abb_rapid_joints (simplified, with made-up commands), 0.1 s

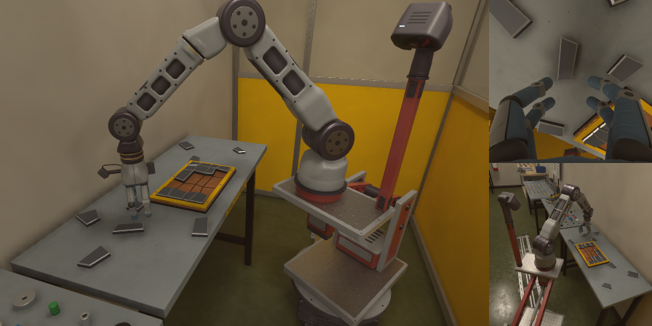R joints 26 37 98 3 46 83, 824 -242 66, 0 4 -100, -36 -93 -4, 53, tips 19 -34 146, 18 34 147, -18 34 146, -18 -35 147. Torso joints 361. Base. Camera 1051 476 546, -59 -68 -43, -76 65 2
MoveAbsJ [25.7,37.2,97.8,3.1,45.9,83.1], v10, fine, tool0;
g_MoveTo 52.8;
Set_thumb [18.5,-34.4,146.5];
Set_index [18.4,34.5,146.7];
Set_middle [-18.4,34.3,146.4];
Set_ring [-18.4,-34.5,146.5];
Set_torso [361.4];
Set_base [0.0,0.0,0.0];

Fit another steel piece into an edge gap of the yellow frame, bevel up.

MoveAbsJ [21.3,41.9,88.6,1.7,50.2,73.7], v400, fine, tool0;
g_MoveTo 53.1;
Set_thumb [18.5,-34.6,146.5];
Set_index [18.4,34.8,147.0];
Set_middle [-18.4,34.9,146.8];
Set_ring [-18.4,-34.9,146.6];
